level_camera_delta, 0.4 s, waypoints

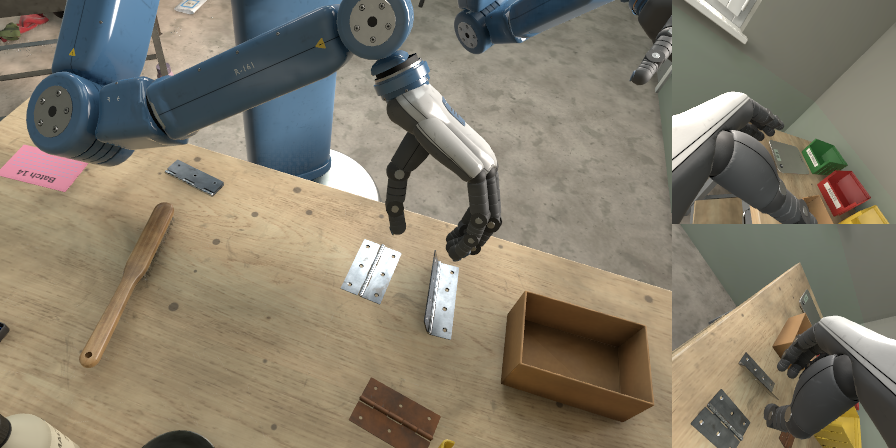R 160 521 400, -12 90 -41, 97 2 -25, 56, tips 21 28 176, 30 105 178, 6 105 178, -18 106 173, -39 109 155. L 523 375 542, -37 24 -90, -92 1 38, 136, tips 21 15 175, 30 -148 177, 6 -149 178, -18 -150 173, -40 -147 146. Camera 631, 5 79 61, 100 -7 0

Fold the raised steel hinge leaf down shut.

R505502501498498499501t500500500m500500500r500500500l500500500 L500500500500500500500
